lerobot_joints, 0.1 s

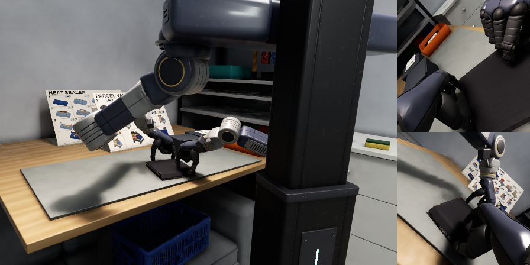R joints 15 13 -78 108 -16 -63 35, 367 125 36, 24 18 -95, 78 55 30, 23, tips 15 21 125, 15 74 126, 6 44 74, -10 40 66, -21 39 60. L joints 49 58 -77 75 87 -73 -62, 514 176 24, 0 1 -100, -19 98 1, 42, tips 13 -7 125, 12 -86 125, 6 -43 69, -10 -40 61, -21 -40 55. Torso joints 622. Base. Camera -546 366 363, 93 -30 -20, -30 -95 4
{"right_j1.pos": 14.5, "right_j2.pos": 12.8, "right_j3.pos": -77.9, "right_j4.pos": 107.9, "right_j5.pos": -15.6, "right_j6.pos": -63.3, "right_j7.pos": 34.6, "right_grip.pos": 24, "right_thumb_x.pos": 15.0, "right_thumb_y.pos": 20.7, "right_thumb_z.pos": 124.6, "right_index_x.pos": 15.2, "right_index_y.pos": 73.9, "right_index_z.pos": 125.6, "right_middle_x.pos": 6.5, "right_middle_y.pos": 43.6, "right_middle_z.pos": 74.0, "right_ring_x.pos": -10.2, "right_ring_y.pos": 40.0, "right_ring_z.pos": 66.0, "right_little_x.pos": -21.2, "right_little_y.pos": 38.9, "right_little_z.pos": 59.7, "left_j1.pos": 48.6, "left_j2.pos": 57.8, "left_j3.pos": -76.9, "left_j4.pos": 74.8, "left_j5.pos": 86.9, "left_j6.pos": -73.3, "left_j7.pos": -61.9, "left_grip.pos": 44, "left_thumb_x.pos": 12.8, "left_thumb_y.pos": -7.5, "left_thumb_z.pos": 124.6, "left_index_x.pos": 12.5, "left_index_y.pos": -86.1, "left_index_z.pos": 125.3, "left_middle_x.pos": 6.1, "left_middle_y.pos": -43.4, "left_middle_z.pos": 68.5, "left_ring_x.pos": -10.1, "left_ring_y.pos": -40.4, "left_ring_z.pos": 60.7, "left_little_x.pos": -21.3, "left_little_y.pos": -39.8, "left_little_z.pos": 54.8, "t1.pos": 622.2, "forward.pos": 0.0, "left.pos": 0.0, "turn_left.pos": 0.0}

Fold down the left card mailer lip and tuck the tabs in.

{"right_j1.pos": 16.4, "right_j2.pos": 11.7, "right_j3.pos": -78.5, "right_j4.pos": 107.3, "right_j5.pos": -16.8, "right_j6.pos": -60.5, "right_j7.pos": 33.6, "right_grip.pos": 8, "right_thumb_x.pos": 11.0, "right_thumb_y.pos": 35.7, "right_thumb_z.pos": 121.6, "right_index_x.pos": 14.8, "right_index_y.pos": 74.0, "right_index_z.pos": 125.6, "right_middle_x.pos": 6.5, "right_middle_y.pos": 43.6, "right_middle_z.pos": 74.2, "right_ring_x.pos": -10.2, "right_ring_y.pos": 40.3, "right_ring_z.pos": 65.7, "right_little_x.pos": -21.6, "right_little_y.pos": 38.6, "right_little_z.pos": 59.7, "left_j1.pos": 48.7, "left_j2.pos": 57.7, "left_j3.pos": -77.2, "left_j4.pos": 75.2, "left_j5.pos": 87.0, "left_j6.pos": -73.8, "left_j7.pos": -62.1, "left_grip.pos": 49, "left_thumb_x.pos": 14.9, "left_thumb_y.pos": -3.7, "left_thumb_z.pos": 124.6, "left_index_x.pos": 14.5, "left_index_y.pos": -89.4, "left_index_z.pos": 125.4, "left_middle_x.pos": 6.1, "left_middle_y.pos": -43.4, "left_middle_z.pos": 71.5, "left_ring_x.pos": -10.0, "left_ring_y.pos": -40.4, "left_ring_z.pos": 63.7, "left_little_x.pos": -21.2, "left_little_y.pos": -39.8, "left_little_z.pos": 56.6, "t1.pos": 622.2, "forward.pos": 0.0, "left.pos": -0.1, "turn_left.pos": 0.0}
